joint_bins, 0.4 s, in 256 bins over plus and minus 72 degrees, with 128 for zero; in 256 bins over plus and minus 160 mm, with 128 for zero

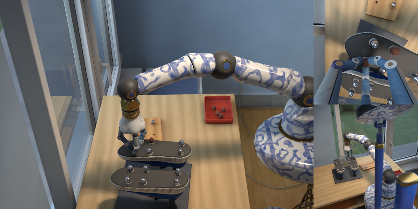R joints -3 60 32 42 -27 82 -143, 671 151 178, 0 0 -100, -97 22 0, 13, tips 0 -15 145, 13 7 145, -11 7 145. Torso joints 588. Base. Camera 472 1354 1278, 7 -80 -60, -100 -5 -6

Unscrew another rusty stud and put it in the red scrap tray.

128 127 128 127 128 129 128 0 128 128 128 128 128 128 128 128 128 128 128 128 128
